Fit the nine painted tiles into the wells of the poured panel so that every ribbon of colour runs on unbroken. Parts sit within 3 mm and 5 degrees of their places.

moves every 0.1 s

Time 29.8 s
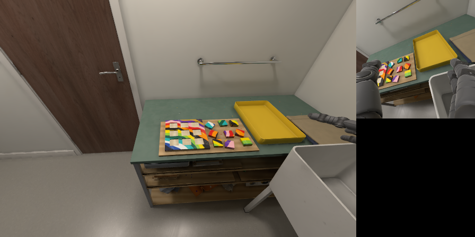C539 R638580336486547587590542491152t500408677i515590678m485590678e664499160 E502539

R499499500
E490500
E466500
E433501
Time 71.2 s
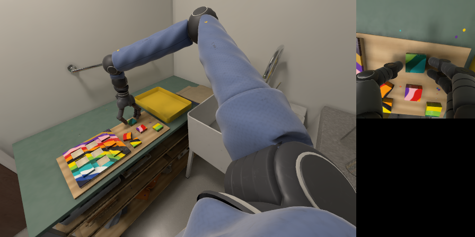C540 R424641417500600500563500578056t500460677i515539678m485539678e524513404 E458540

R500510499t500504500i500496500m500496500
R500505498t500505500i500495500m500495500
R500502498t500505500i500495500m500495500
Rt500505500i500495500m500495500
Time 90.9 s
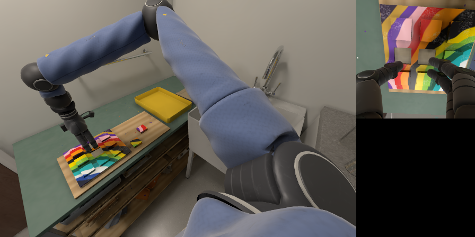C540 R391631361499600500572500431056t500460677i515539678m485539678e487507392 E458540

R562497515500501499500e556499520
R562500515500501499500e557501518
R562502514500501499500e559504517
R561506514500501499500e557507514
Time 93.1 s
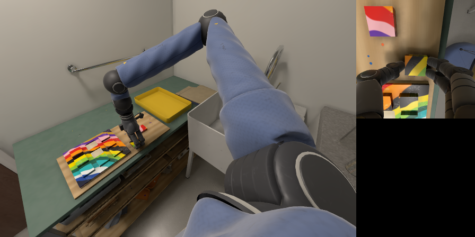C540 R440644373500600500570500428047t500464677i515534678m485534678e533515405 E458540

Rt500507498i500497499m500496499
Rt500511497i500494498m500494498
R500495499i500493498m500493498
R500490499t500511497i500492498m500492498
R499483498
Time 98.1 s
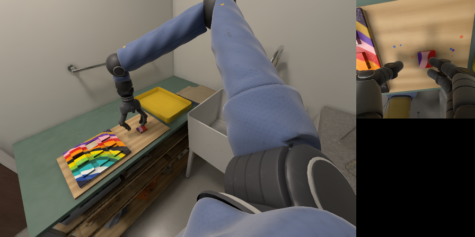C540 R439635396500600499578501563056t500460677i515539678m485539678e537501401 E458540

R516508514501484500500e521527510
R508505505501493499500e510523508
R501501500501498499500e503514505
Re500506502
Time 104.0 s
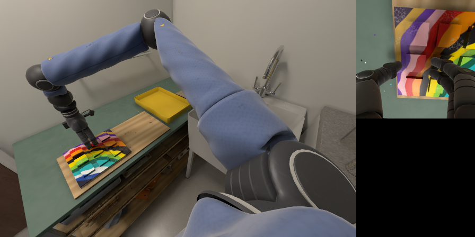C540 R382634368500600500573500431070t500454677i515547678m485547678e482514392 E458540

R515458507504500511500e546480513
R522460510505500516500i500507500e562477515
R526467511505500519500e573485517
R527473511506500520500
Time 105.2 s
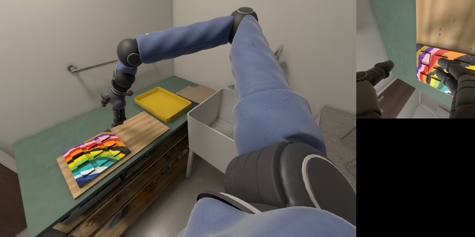C540 R413605385445582517557552436100t500438677i515560678m485560678e560514403 E458540

hold
hold
R501498499
hold
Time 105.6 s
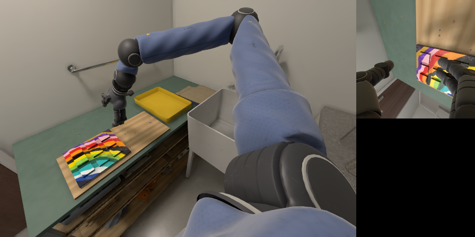C540 R414605386445582518557552436100t500438677i515560678m485560678e561514403 E458540

hold
hold
hold
hold
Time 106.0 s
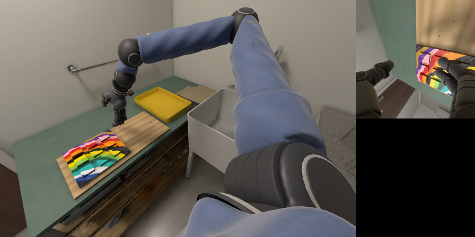C540 R414605386445582518557552436100t500438677i515560678m485560678e561514403 E458540

hold
hold
hold
hold
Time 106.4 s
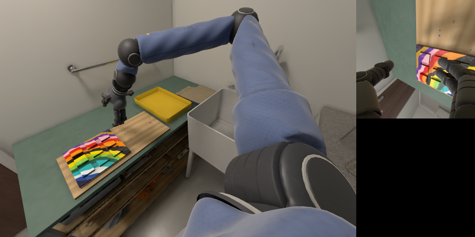C540 R414605386445582518557552436100t500438677i515560678m485560678e561514403 E458540

done
